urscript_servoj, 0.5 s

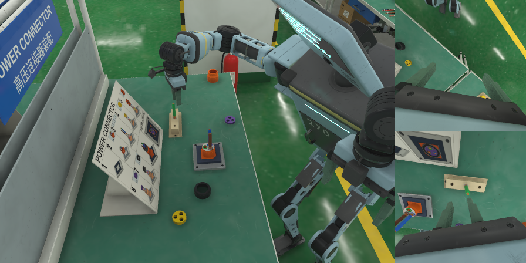R joints 100 89 -60 106 -86 100 28, 402 -520 147, -1 2 -100, -18 -98 -2, 33. L joints 153 48 -83 100 -60 115 -120, 430 256 375, 0 0 -100, 0 100 0, 110. Torso joints 368. Base. Camera 882 422 898, -39 -64 -66, -84 54 -3
servoj([1.7389, 1.5550, -1.0419, 1.8529, -1.5084, 1.7426, 0.4815]) # right
rq_move(178) # right
servoj([2.6754, 0.8370, -1.4551, 1.7450, -1.0480, 2.0147, -2.0882]) # left
rq_move(0) # left
set_torso([0.368])
set_base([0.000, 0.000, 0.0000])

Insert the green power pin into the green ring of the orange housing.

servoj([1.7184, 1.5653, -1.0483, 1.7981, -1.5206, 1.7174, 0.4939]) # right
set_base([0.000, 0.000, -0.0001])
